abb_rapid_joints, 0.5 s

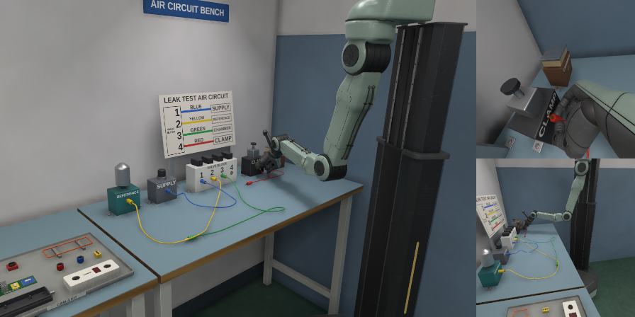R joints 72 10 88 -9 -55 91, 285 -610 863, 65 -39 -65, -70 -64 -32, 0, tips 14 44 126, 25 68 131, 8 54 76, -13 52 68. Torso joints 702. Base. Camera 616 1113 1413, -13 -95 -28, -99 12 3
MoveAbsJ [72.2,10.2,88.4,-8.6,-54.7,90.5], vmax, fine, tool0;
g_MoveTo 0.0;
Set_thumb [13.9,44.5,125.7];
Set_index [24.6,67.6,130.5];
Set_middle [8.4,54.0,76.2];
Set_ring [-13.4,52.0,67.5];
Set_torso [702.4];
Set_base [0.0,0.0,0.0];

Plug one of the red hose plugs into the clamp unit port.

MoveAbsJ [73.1,9.8,88.9,-7.6,-54.7,88.7], vmax, fine, tool0;
Set_thumb [27.0,72.1,109.4];
Set_index [31.8,39.6,109.9];
Set_middle [8.4,53.6,76.4];
Set_base [0.2,0.0,0.1];
